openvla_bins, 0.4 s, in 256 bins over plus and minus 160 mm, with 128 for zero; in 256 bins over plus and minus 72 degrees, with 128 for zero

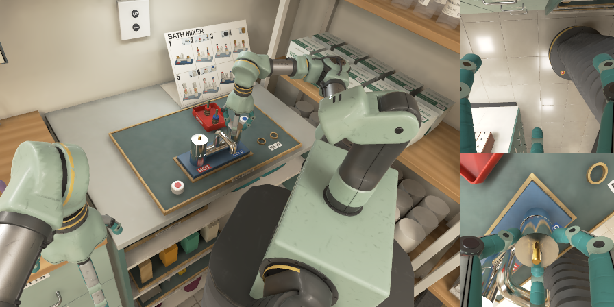R 17 -91 1097, -14 71 69, 75 53 -39, 45, tips 0 -32 146, 27 15 146, -25 15 146. L -251 193 541, -14 71 69, 42 -59 69, 142, tips 0 82 147, 71 -41 147, -71 -41 147. Base. Camera 818, 14 -71 -69

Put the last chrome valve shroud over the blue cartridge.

129 124 124 128 129 129 93 128 112 133 147 140 136 110 138 135 128 128 128 128 128 128 255 128 128 128 128 128 128 128 128 128 128 128 128
